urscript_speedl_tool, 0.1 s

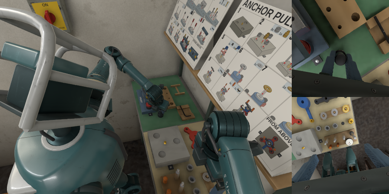R 151 482 198, 0 100 0, 16 0 -99, 110. L 65 737 656, 19 94 28, 84 0 -55, 24. Base. Camera 1605, -2 69 72, 100 3 0

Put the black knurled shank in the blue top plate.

speedl(in_tool([0.000, 0.000, 0.000, 0.00, 0.00, 0.00]), a=5) # right
rq_move(0) # right
speedl(in_tool([0.017, -0.002, -0.038, 0.00, 0.00, 0.00]), a=5) # left
rq_move(226) # left
set_base([0.000, 0.000, 0.00])
